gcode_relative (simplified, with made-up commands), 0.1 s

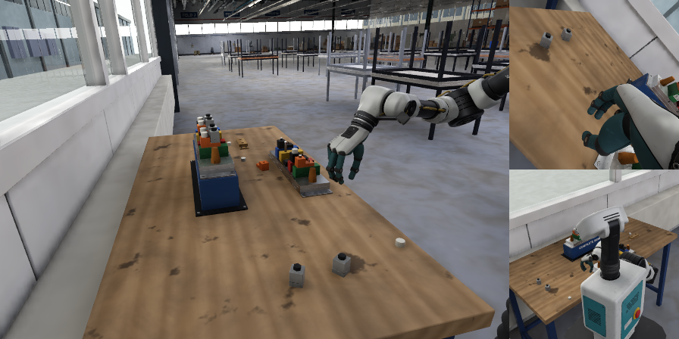R 460 -428 978, 2 -1 -100, 99 10 2, 29, tips 15 25 124, 24 69 125, 6 69 125, -10 40 65, -21 39 59. Base. Camera 978 214 1327, -34 -86 -37, -92 38 -4

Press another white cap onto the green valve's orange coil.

G91 G1 X-1.2 Y21.8 Z-4.1 A0.3 B-0.1 C1.5 S33.1
